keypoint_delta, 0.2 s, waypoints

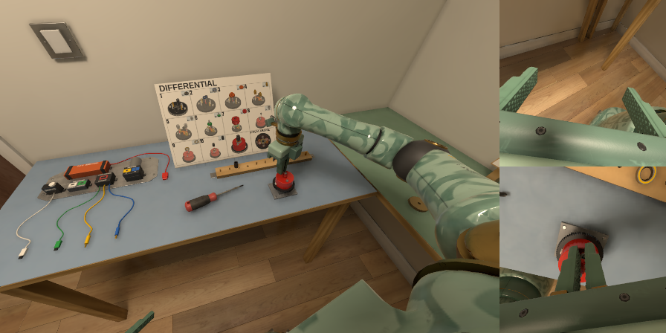R 105 444 431, -1 100 0, 71 0 71, 8. L -211 625 40, 45 52 73, 88 -9 -47, 110. Base. Camera 1323, 0 71 71, 100 0 0

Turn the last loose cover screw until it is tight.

R501499501502501511498501490 L500500500 B500500500
